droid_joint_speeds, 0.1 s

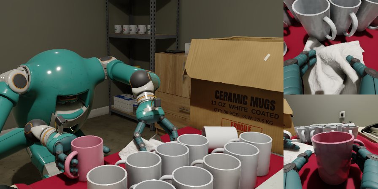R joints 56 50 -3 110 -163 40 -58, 723 -264 50, 97 20 -10, 20 -98 0, 99, tips 0 -58 145, 12 58 147, -12 58 147. L joints 121 27 -56 57 -127 67 -57, 784 -62 35, 62 -24 -75, -37 -93 -1, 78, tips 0 49 146, 12 -46 147, -12 -45 147. Torso joints 219. Camera 1337 -631 394, -72 65 -24, 67 74 -1

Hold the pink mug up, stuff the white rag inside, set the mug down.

[0.00, 0.00, 0.00, 0.00, 0.00, 0.00, 0.00, 0.22, 0.000, 0.000, 0.000, 0.000, 0.000, 0.000, 0.000, 0.000, 0.000, 0.00, 0.00, 0.00, 0.00, 0.00, 0.00, 0.00, 0.44, 0.000, -0.010, 0.000, 0.000, 0.012, 0.000, 0.000, 0.014, 0.000, 0.000]
